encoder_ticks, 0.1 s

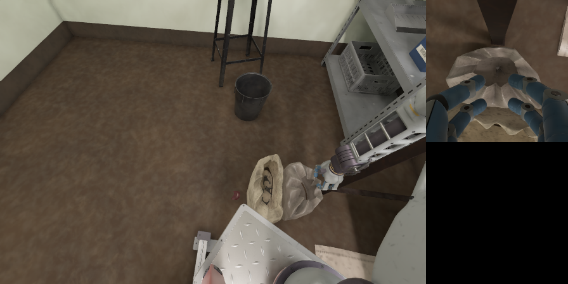R joints 0 70 110 53 -8 92, 789 -26 300, 9 -12 -99, -82 -58 -1, 30, tips 18 -23 147, 18 23 147, -18 23 146, -18 -23 146. Torso joints 135. Base. Camera 296 229 1089, 39 29 -87, 60 -80 0
2043,2842,3300,2656,1952,3091,30,18,-23,147,18,23,147,-18,23,146,-18,-23,146,135,0,0,2048

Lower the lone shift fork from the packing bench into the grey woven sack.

done
